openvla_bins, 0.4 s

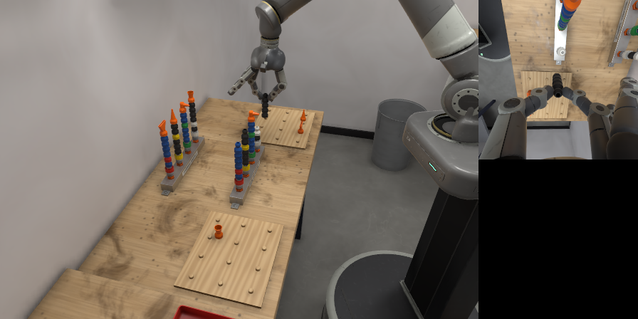R 91 -227 1344, -3 79 61, -96 -19 21, 13, tips 0 -20 175, 30 115 165, 0 16 178, -30 109 169. Base. Camera 840, -2 -80 -60

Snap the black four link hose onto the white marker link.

107 152 94 128 128 128 0 128 128 128 128 128 128 128 128 128 128 128 128 128 128 128
